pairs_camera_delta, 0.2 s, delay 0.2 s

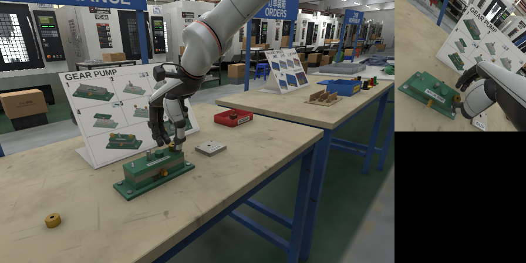R -76 28 636, 4 93 36, -68 -24 70, 43, tips 22 32 177, 33 97 178, 9 97 178, -14 57 94, -31 56 85. Camera 336, -4 -93 -36

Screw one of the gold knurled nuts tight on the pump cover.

position x=+4 y=+1 z=-4 rotation rx=-0.3 ry=-5.2 rz=-2.3 grip=-7 thumb thumb_x=+0 thumb_y=+4 thumb_z=-1 index index_x=+0 index_y=-5 index_z=-1 middle middle_x=-1 middle_y=-3 middle_z=+0 ring ring_x=+0 ring_y=+0 ring_z=+0 little little_x=+1 little_y=+0 little_z=-1
